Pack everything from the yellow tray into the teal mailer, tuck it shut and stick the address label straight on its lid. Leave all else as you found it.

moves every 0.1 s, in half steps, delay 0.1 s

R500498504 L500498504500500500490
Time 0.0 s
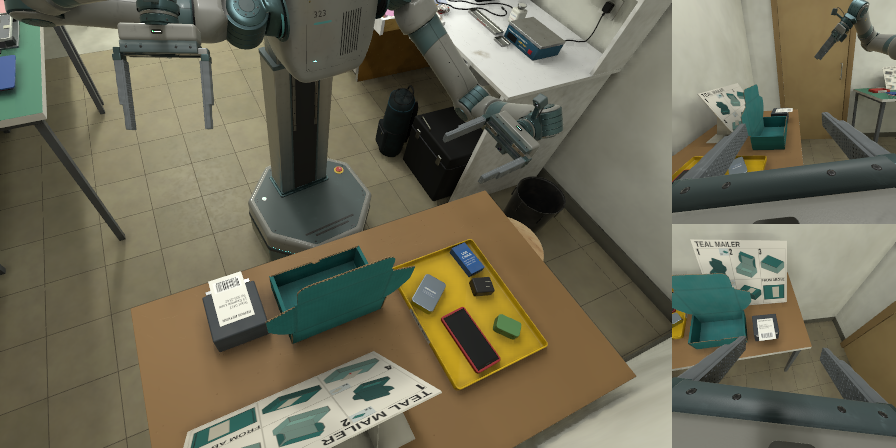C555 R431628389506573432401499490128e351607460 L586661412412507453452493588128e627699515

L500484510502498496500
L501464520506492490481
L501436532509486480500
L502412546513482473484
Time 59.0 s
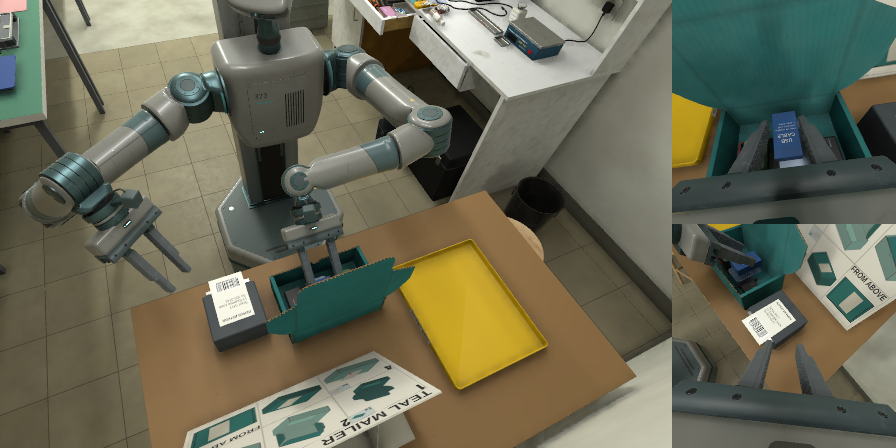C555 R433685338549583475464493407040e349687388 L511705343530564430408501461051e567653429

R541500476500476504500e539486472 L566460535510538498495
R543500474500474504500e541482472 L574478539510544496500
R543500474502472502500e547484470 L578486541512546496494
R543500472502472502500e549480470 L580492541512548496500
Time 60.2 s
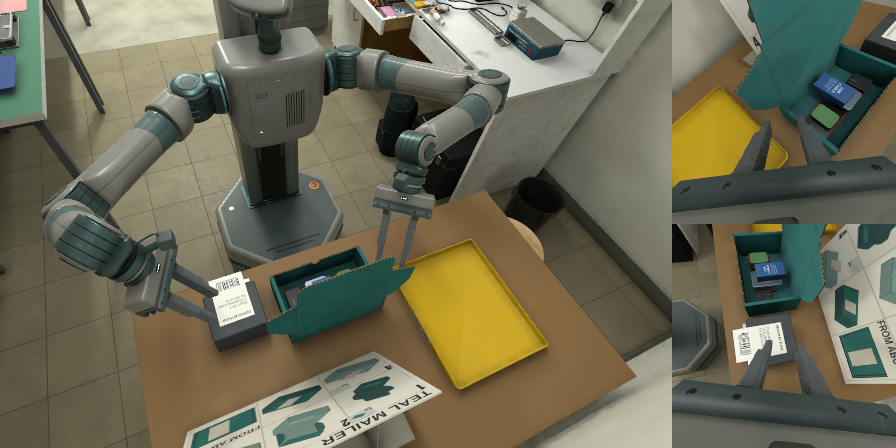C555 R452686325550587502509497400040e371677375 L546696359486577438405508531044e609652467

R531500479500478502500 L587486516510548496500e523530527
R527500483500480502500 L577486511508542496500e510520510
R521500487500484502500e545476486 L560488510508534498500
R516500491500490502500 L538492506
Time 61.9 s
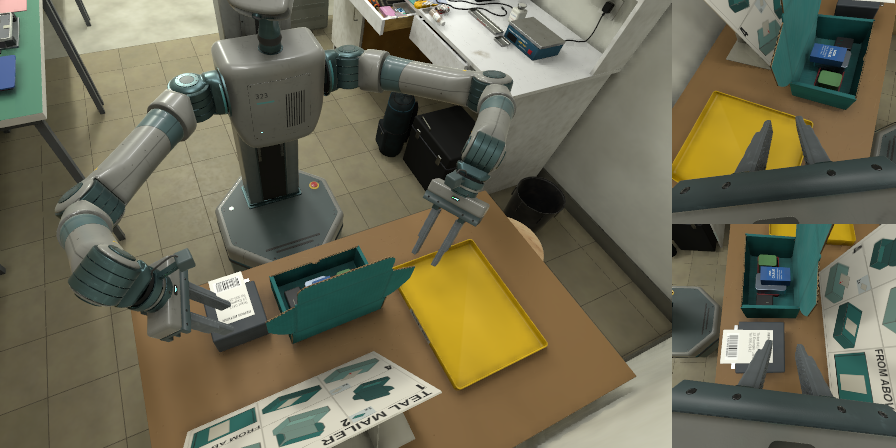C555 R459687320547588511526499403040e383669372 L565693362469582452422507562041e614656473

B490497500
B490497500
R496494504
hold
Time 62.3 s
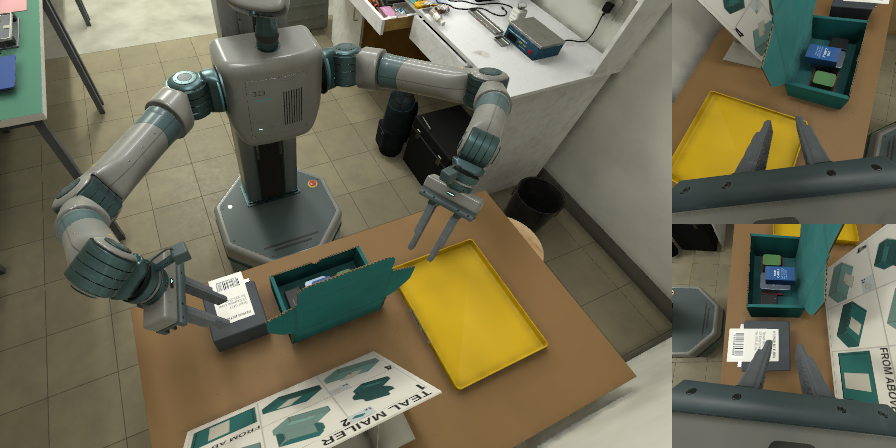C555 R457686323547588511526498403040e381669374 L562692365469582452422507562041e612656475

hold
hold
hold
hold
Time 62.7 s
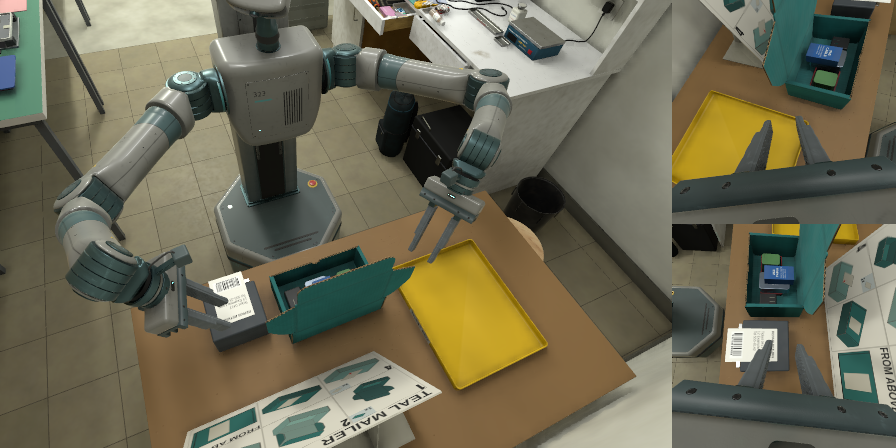C555 R457687322547588512526499403040e381669374 L563693364469582452422507562041e612656475

hold
hold
R510500496500498500497 L500496494502508500497
R518502489500494500494 L497494486504518498490
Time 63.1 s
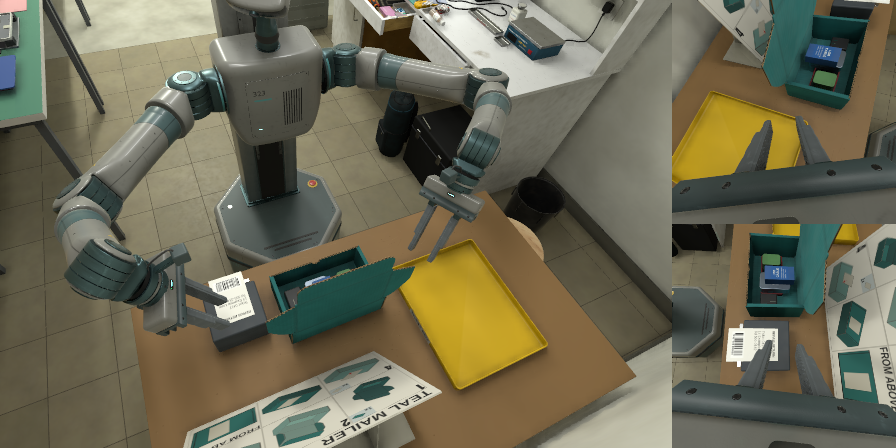C555 R457687322547588511526499403040e381669374 L563693364469582452422507562039e612656475

R527506481500492502500 L497492476508528496496
R533508477500490502495 L499492468510534496500
R537510472500488502500 L497492464510540496496
R541508470500486502497 L497490464510542496493
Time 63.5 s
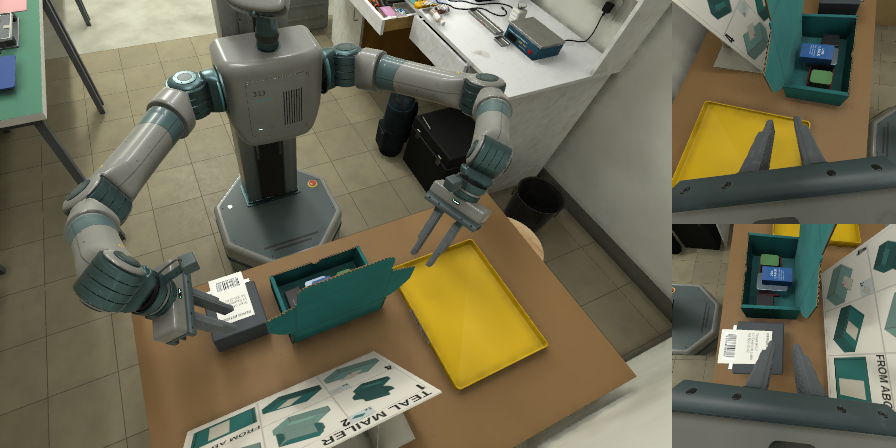C555 R461688319546588514530499405029e387668373 L563692360464585461432505573032e608656469

R539508470500488502500 L497490464510542496500
R537508474500490502500 L497488466510540496500
R531506477500490502500 L499490470508536496500
R525506481 L497492478506528496500
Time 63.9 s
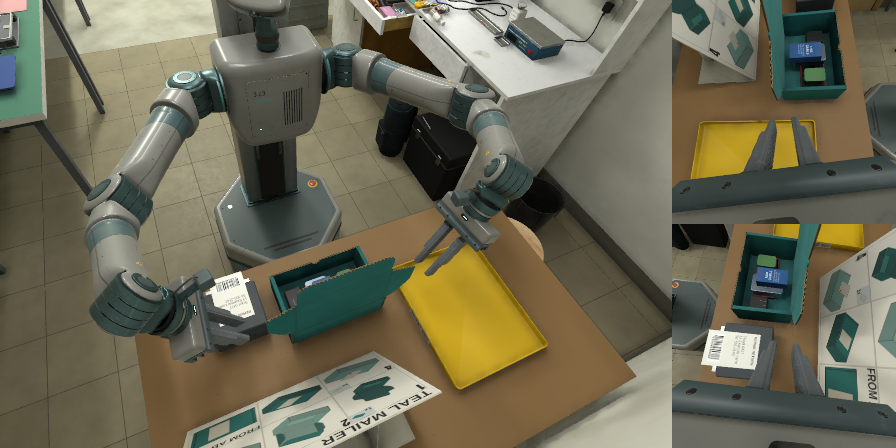C555 R468689314544588518537500407026e399664372 L563691354458587475451501587027e597655455

R518504489498494502500 L498494488504518498500
R510500498498498500503 L500496496502508498503
hold
R500498502500500500495 L500498502500500498495
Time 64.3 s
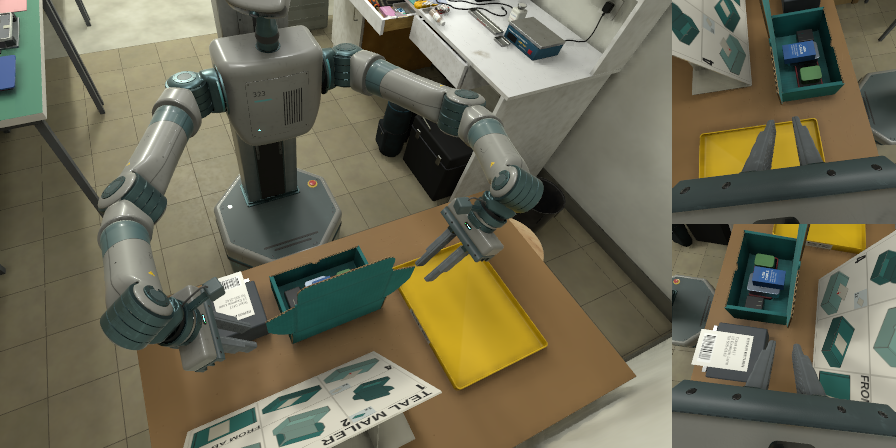C555 R470690312543588519540500408029e408661371 L562690352456588481460500592030e589654447

hold
hold
R500498504
hold
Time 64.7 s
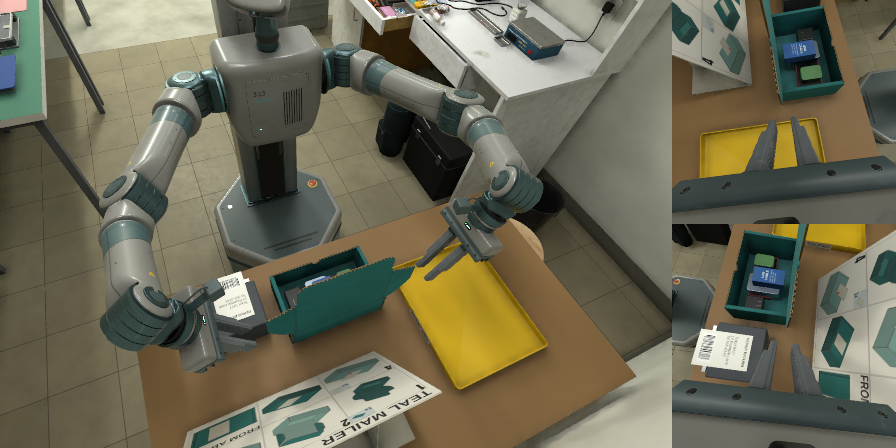C555 R470690312543588519540501408024e408661371 L562690351457588481460500592024e588653446

hold
hold
hold
R500498506
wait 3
R521498515498500500500 L478498495
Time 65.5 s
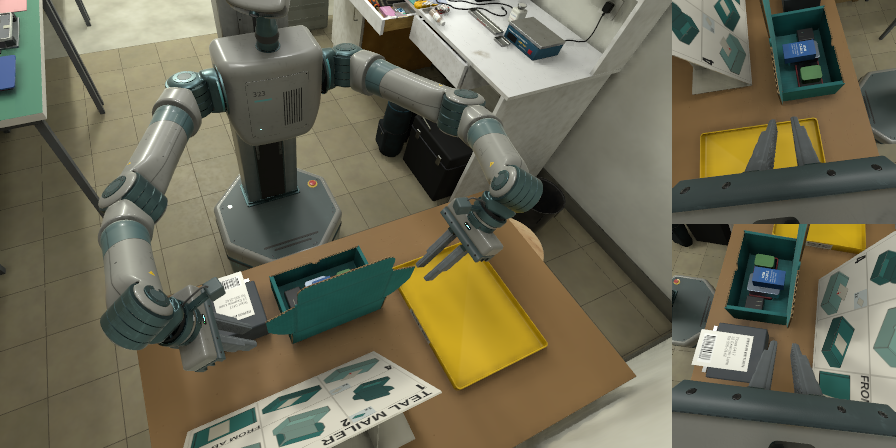C555 R470690312543588519540501408024e408661371 L562690351457588481460500592024e588653447

R539498524 L457498488498500500500
R555498530 L439498480
R559498530 L437498479
R561498529 L439498479
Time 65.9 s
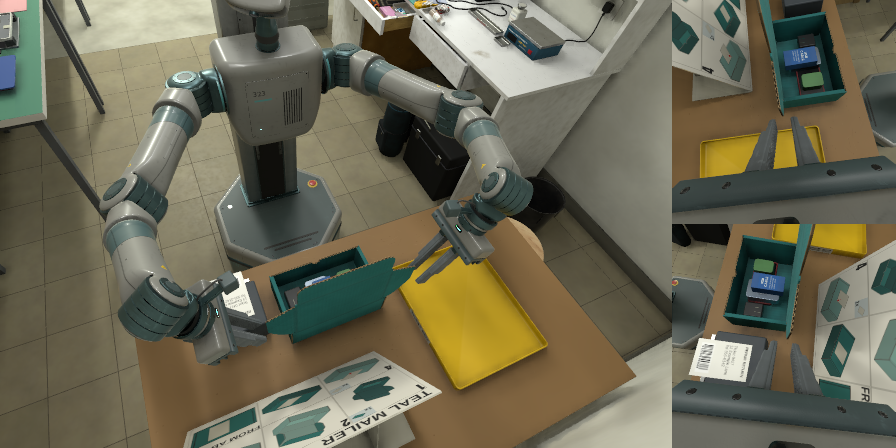C555 R476690315543589518540500408024e408663371 L556690349457588481460500592024e586653445

R557498528 L443498480
R541498522 L459498488
hold
hold
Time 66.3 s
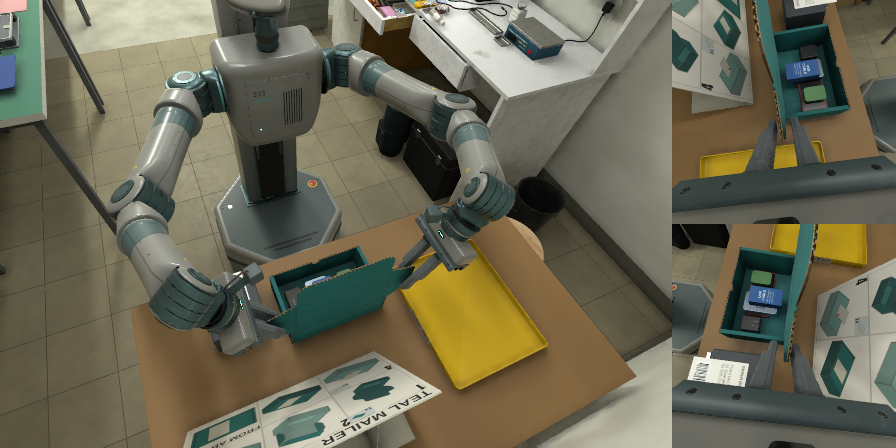C555 R485690318543589518540500408024e411664371 L548690346457588481460500592024e581653441

R502498504500500498476 L498496502500500500476
hold
hold
hold
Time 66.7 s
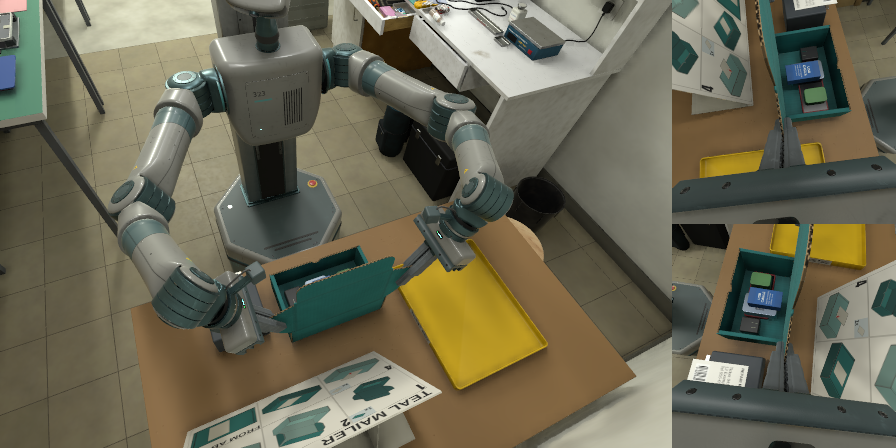C555 R485690319543588518540500408002e411664371 L548690345457588481460500592002e581653441

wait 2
R498498504500506500500 L500498504500494500500
R498498506500514500500 L498498506500486500500
R498498508500526500500 L496498508500474500500
R496498512500538500500 L495498512500464500500
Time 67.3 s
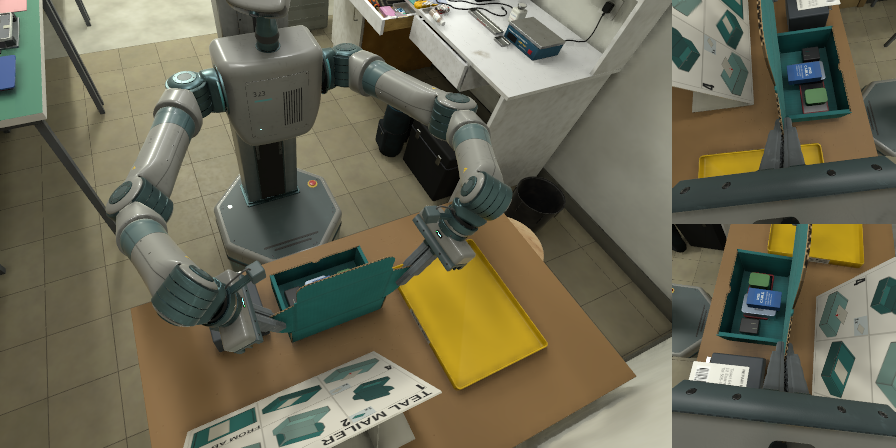C555 R485690319544588517536500407002e410664371 L547690346458588479456500590002e582653441

R497498514500546498500 L493498514500456502500
R497498516500550498500 L491498514500452502500
R499498518500550500500 L491498514500450502500e534482537
R499498518500550500500 L491498514500450502500
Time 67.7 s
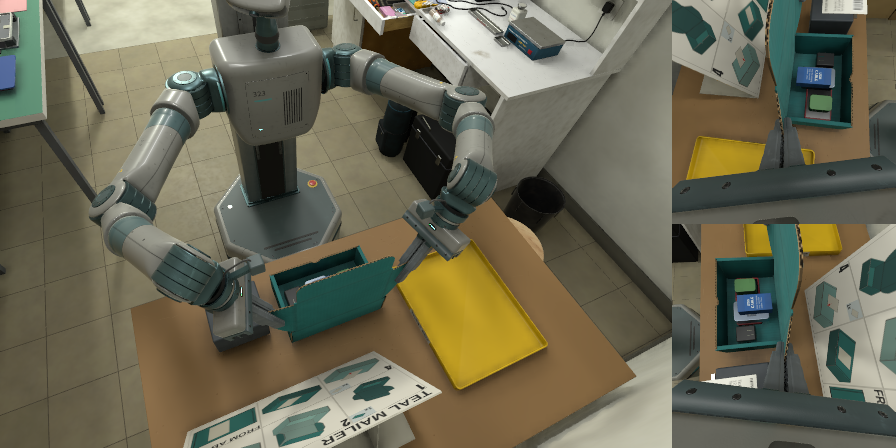C555 R485690321547588505512499401002e400668371 L546690347464588469436501577002e589652448

R501498518502550500500 L489498514500450502500
R501498518502550500500 L489498512500450502500
R503498516502550500500 L489498512502450502500
R503498516500550500500 L486498511500450502500
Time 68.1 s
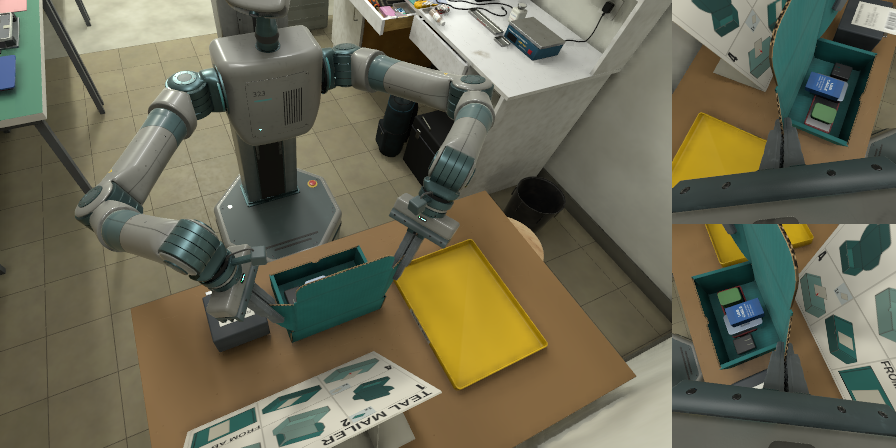C555 R485690323547588492484499401002e392671372 L545690349474588460417501556002e593648453

R503498516500550500500 L486498511500450502500
R505498518500550498500 L486498511500450500500
R505498518500550498500 L486498509498450500500
R507498518498550498500 L484498509498450500500
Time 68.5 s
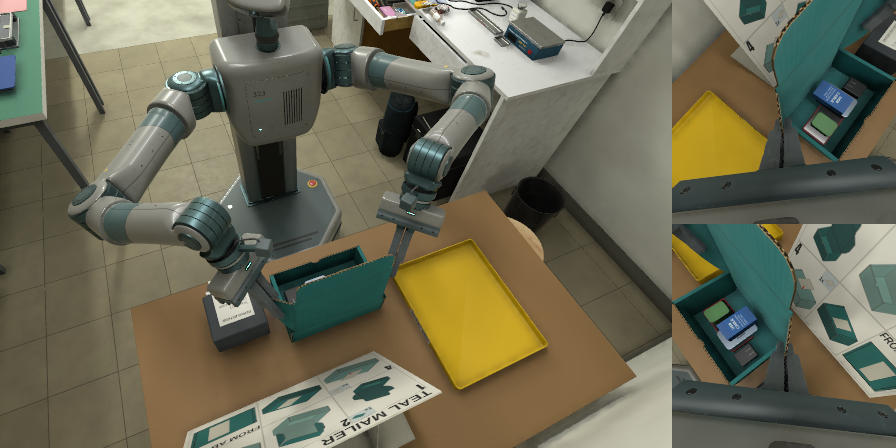C555 R485690325543588479458499409002e389671372 L543690350486587454405501531002e593643455

R507498516498550498500 L484498507498450500500
R509498516500550498500 L484498507498450502500
R509498516500550498500 L484498507498450502500
R509500516498550496500 L484498507496450502500
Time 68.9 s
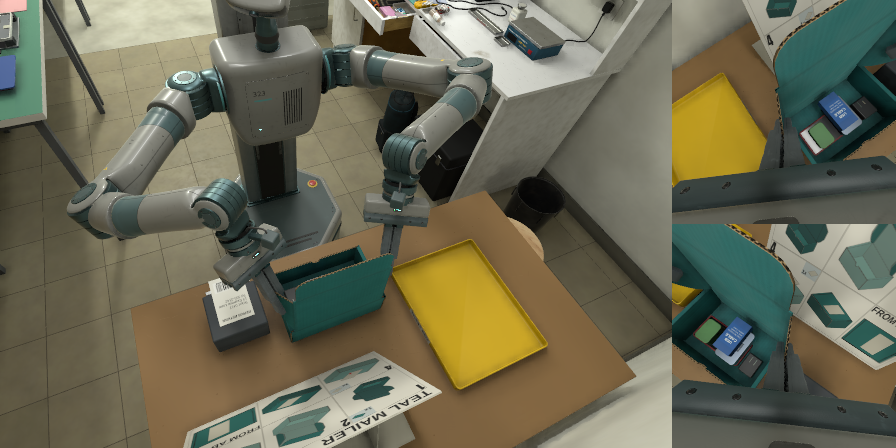C555 R486690327537587466434499425002e389670373 L541690350499587450400501504002e590637455

R509502518492548494500 L484500507492452500500
R507502518488546491500 L482502509486454499500e463470486
R507504520486546489500 L482504511482454497500
R507506520483544487500 L482504511480456497500
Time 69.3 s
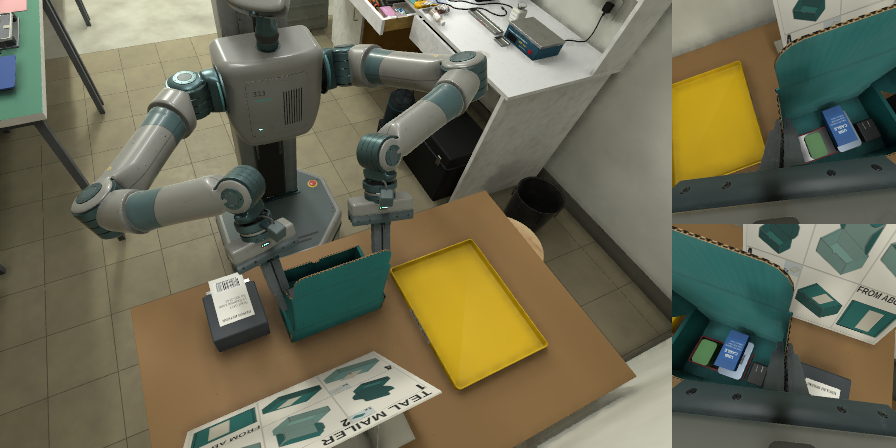C555 R487691329529584454416499445002e391669372 L538691351514584447403501477002e584632452

R505508520481540485500 L482506511476460497500
R503510520477534483500 L485508513472466497500
R501514522469524481500 L487512517466476493500
R497518522461514480500 L489518520459488488500
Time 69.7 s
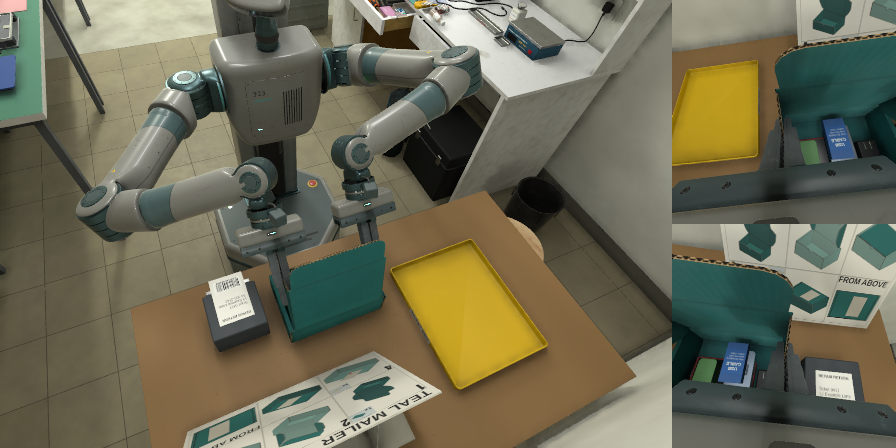C555 R488692332524575439406501465002e393671372 L536692352528575441410499456002e579628450

R493522522457504480500 L491520522457496484500
R493524520455498482500 L493522522455500482500
R491524520455496484500 L493524520457504480500e491526478
R491524518455494486500 L495524520459506480500e493532476
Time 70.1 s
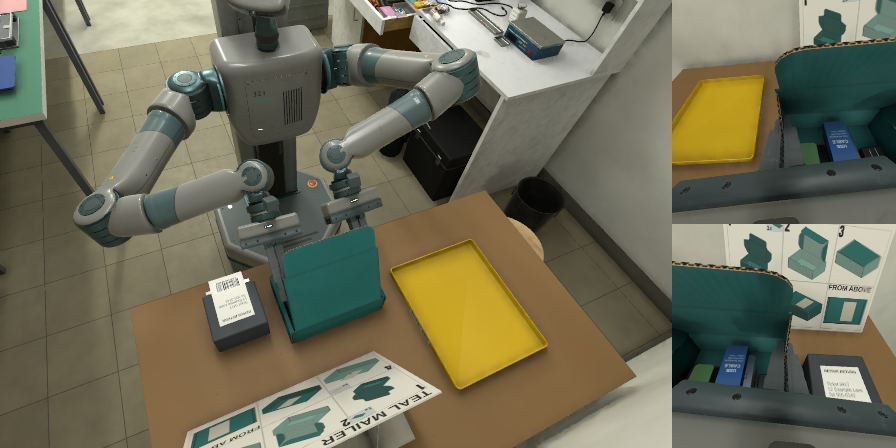C555 R487696335530555422406504467002e388678372 L534696355536555425411496454002e578630449

R493522516462494490500 L495522516467506481500e489530474
R495516512470494493500 L497516514473504485500e491530476
R496510510 L496510510e493520484
R498504506492498498500 Le498512492
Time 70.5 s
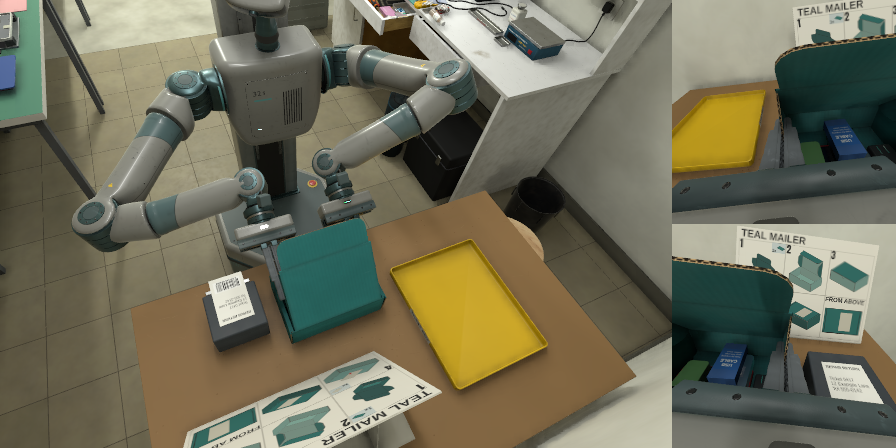C555 R486699337535536414407503463002e382687374 L534699357539536415409497458002e576634445

hold
R500500504
hold
hold
L500498502500502500530
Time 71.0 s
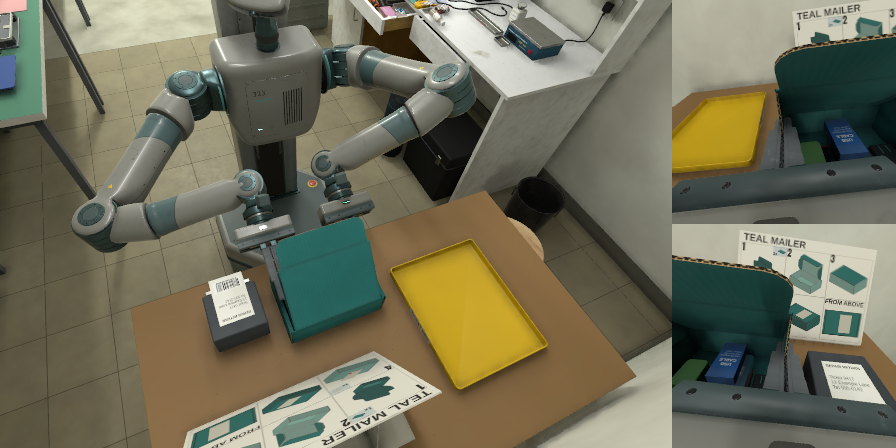C555 R486700337536534413407502463002e381689375 L533700358539534414409498458002e576636444

hold
L500498502
hold
L495492516
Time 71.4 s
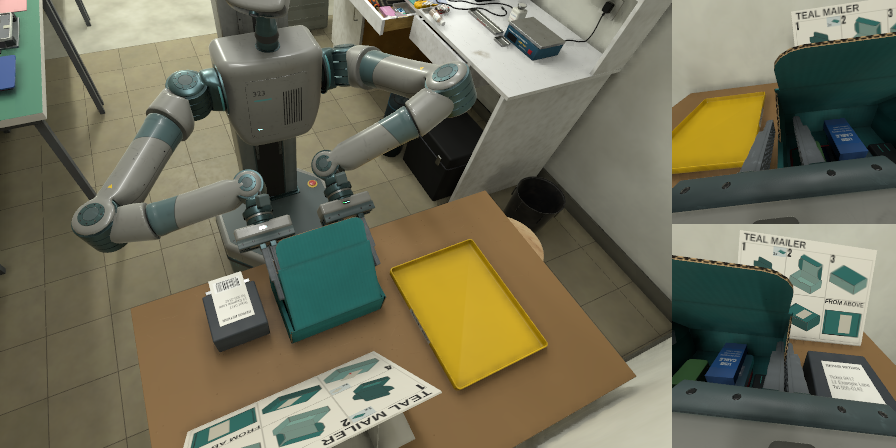C555 R486700337536534413407502463002e381689375 L533700358538534414409498459032e576636444

L486484539502504502500
L475472565502508502500e507472520
L467466583502510502500e507462526
L464452588506514502497e512448540
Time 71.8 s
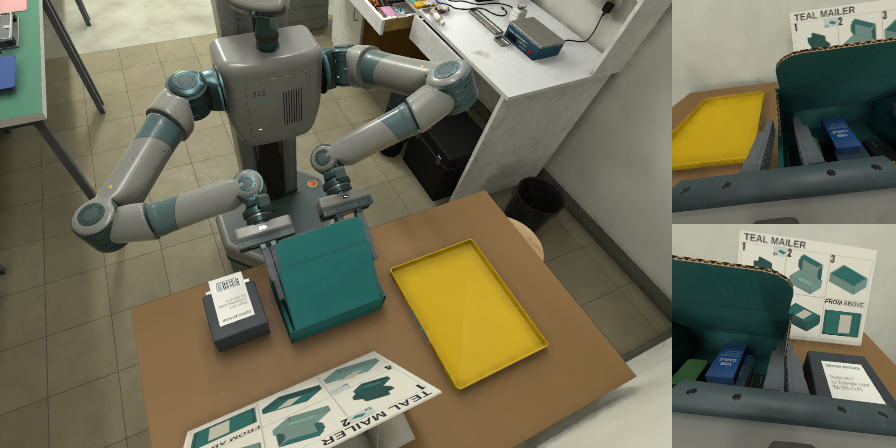C555 R486700337536534413407502463002e381689375 L531698362537535414408497460032e577634446

L461436580512518502507e518436557
L465412566520522501494e529420581
L464394554528528501500e536410605
L466380543532532501495e539410616
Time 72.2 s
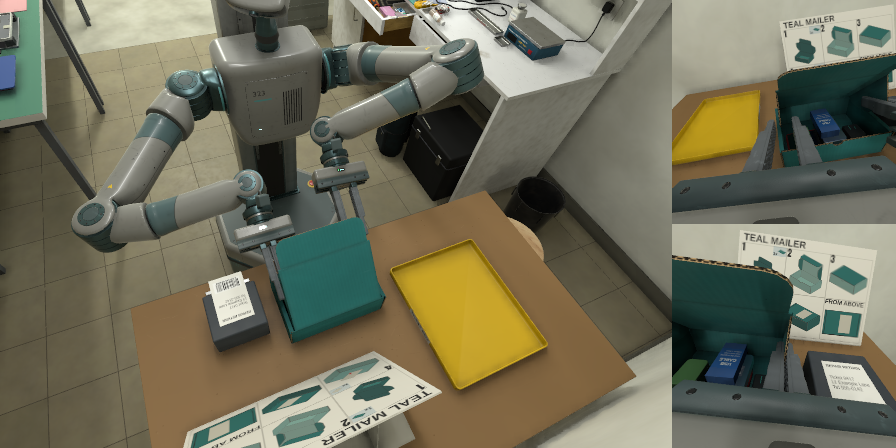C555 R486700337536534413407502463002e381689375 L525689374528539413405499468023e579624454

L465372533536534501500e533420615
L461376514536534503494e522438593
L455384486536534503500e504458556
L450404456536536505496e486480511
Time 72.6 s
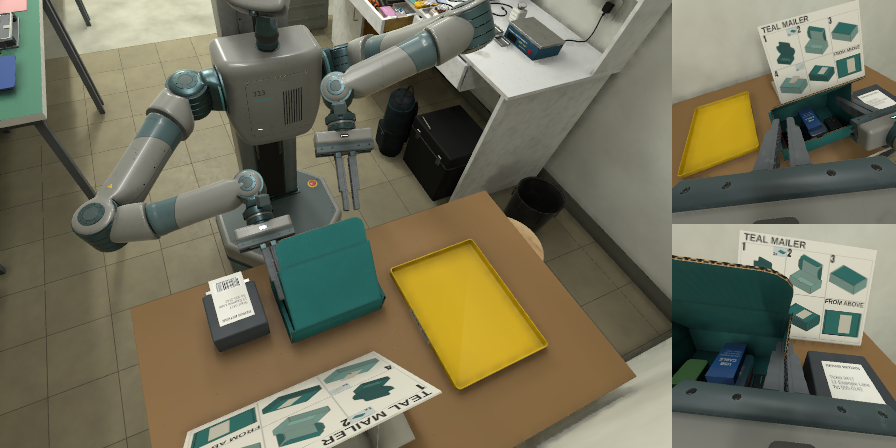C555 R486700337536534413407502463002e381689375 L520670380514556418401503485012e584610471

L447426428536536503500
L450462414534536503494
L456506412532534503500
L465540427528528503500
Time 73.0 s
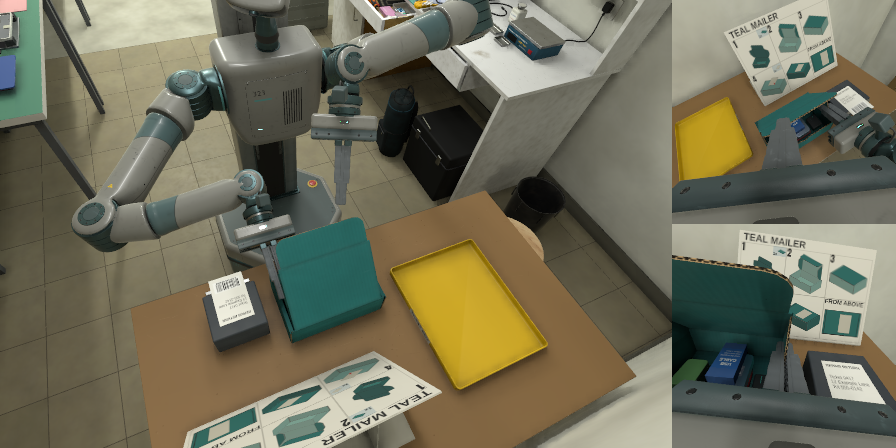C555 R486700337536534413407502463002e381689375 L512658370499571430400503504000e580608470

L472556455520522501500
L477556485508514502500
L482548509496508502500
L485542523486504503500
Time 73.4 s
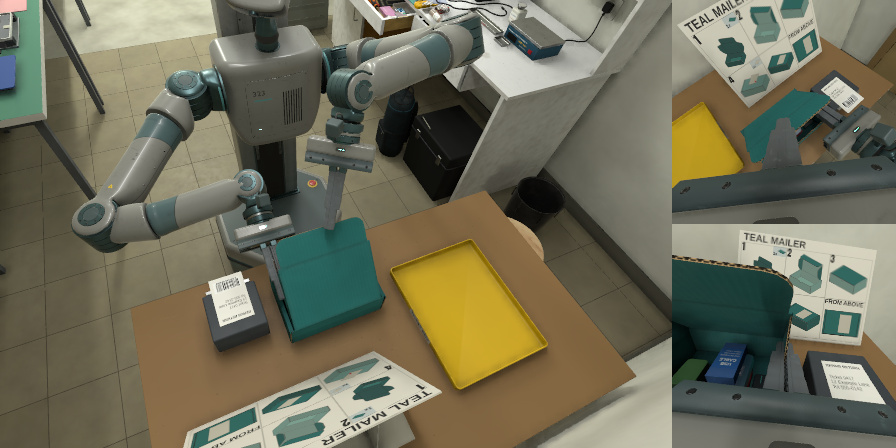C555 R486700337536534413407502463002e381689375 L507665361489580441402500518000e576615459

L487540527480500505500
L487544525478500505500
L485546521478500505500e520514505
L481550515480500505500e514518495
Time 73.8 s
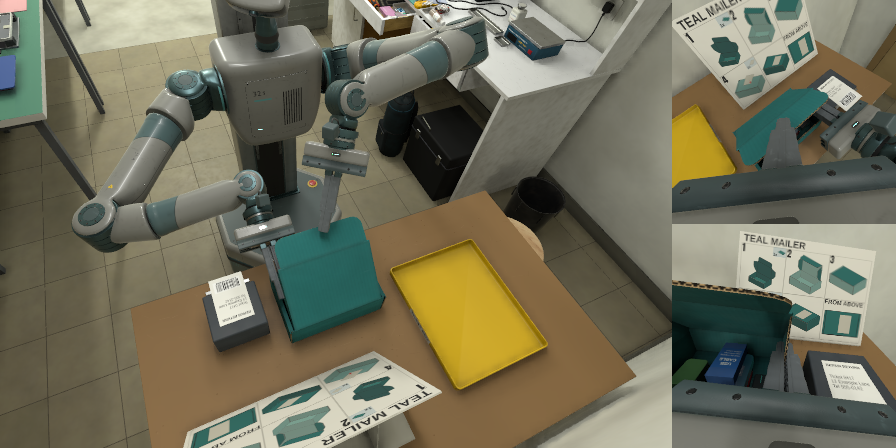C555 R486700337536533413407502463002e381690375 L505671364487574434402500519000e580617461

L478550511480500505500
L478550505484502505500
L484548497
L494542492
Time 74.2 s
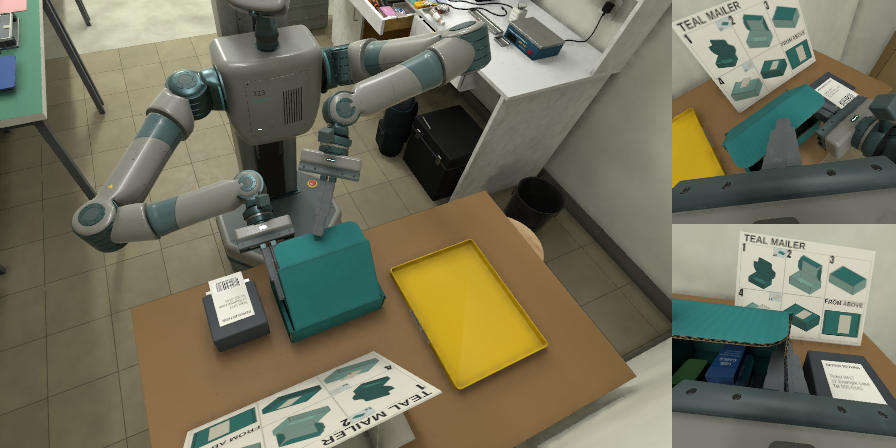C555 R486700337536533413407502463002e381689375 L502678365486565426402500519000e583620460

hold
hold
L496508500
hold
